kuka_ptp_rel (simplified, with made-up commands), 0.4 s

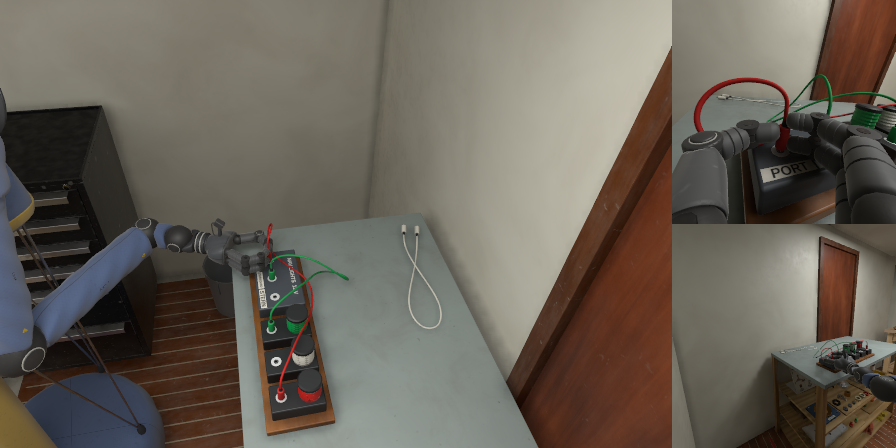R joints -16 -1 -3 110 76 0 81, 485 -546 85, 30 -95 -1, -95 -30 9, 6, tips 0 -16 158, 15 12 160, -15 14 160. Torso joints 892. Base. Camera -281 -1120 1056, 66 33 -67, 47 -88 3

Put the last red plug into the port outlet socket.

PTP_REL {A1 0.01, A2 -0.06, A3 0.14, A4 -0.78, A5 -0.15, A6 0.18, A7 0.74}
GRIP(0.0)
SET_thumb({thumb_x 0.0, thumb_y 7.3, thumb_z -3.8})
SET_index({index_x 0.0, index_y -5.7, index_z -3.2})
SET_middle({middle_x 0.0, middle_y -6.2, middle_z -2.7})
